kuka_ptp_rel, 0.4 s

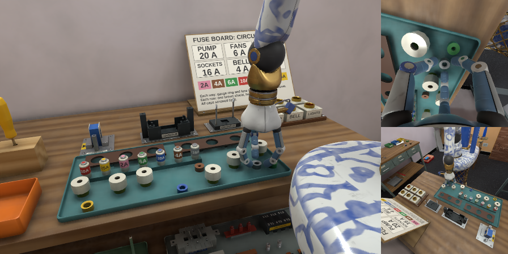R joints -18 33 1 133 1 15 -146, 368 107 28, -1 0 -100, -96 28 1, 31, tips 0 -23 147, 21 12 147, -20 12 147. Torso joints 580. Base. Camera -110 384 371, 88 -21 -43, -24 -97 -4

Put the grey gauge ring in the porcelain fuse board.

PTP_REL {A1 0.06, A2 1.15, A3 0.06, A4 -0.17, A5 -0.15, A6 -0.99, A7 0.13}
GRIP(5.9)
SET_thumb({thumb_x 0.0, thumb_y 5.7, thumb_z 0.0})
SET_index({index_x -5.0, index_y -3.2, index_z 0.1})
SET_middle({middle_x 5.1, middle_y -2.9, middle_z 0.1})
